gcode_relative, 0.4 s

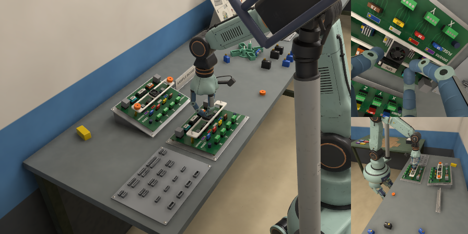R 386 107 91, -1 2 -100, -32 95 2, 28, tips 0 -49 147, 7 4 147, -7 4 147. Base. Camera -364 820 820, 64 -50 -59, -64 -76 -6

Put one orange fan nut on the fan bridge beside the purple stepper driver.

G91 G1 X7.5 Y-23.3 Z21.7 A-0.4 B-0.6 C0.0 S43.8
M100 (thumb) 0.0 14.7 0.1
M100 (index) 16.7 10.0 0.3
M100 (middle) -16.5 9.9 0.2
